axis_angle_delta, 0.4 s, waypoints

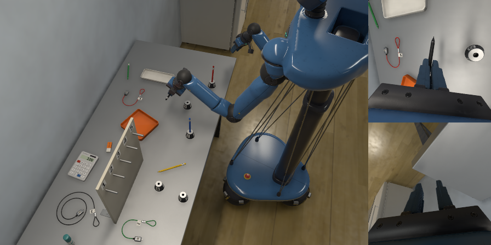R 452 -257 89, 46 -5 -89, 39 91 15, 30. L 585 265 116, 46 -12 -88, -89 -4 -46, 8. Base. Camera -141 1256 1476, 33 -50 -80, -85 -52 -2

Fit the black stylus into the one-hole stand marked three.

right position: 0.0 0.0 0.0
left position: -5.3 13.2 1.0; rotation: 0.79 0.00 0.62 22.6; gripper: 0.0
base: 0.0 0.0 0.0
